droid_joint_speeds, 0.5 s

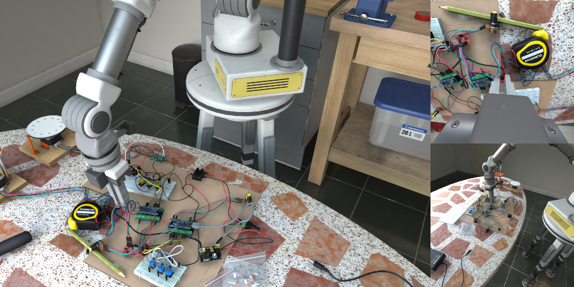R joints -51 56 -5 82 8 50 -2, 377 405 29, -11 -7 -99, 69 -72 -2, 10. Torso joints 263. Camera 313 984 625, -18 -77 -62, -97 22 1

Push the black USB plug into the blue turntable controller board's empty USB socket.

[-0.02, -0.01, -0.10, 0.04, 0.24, -0.01, 0.49, 0.93, 0.000]
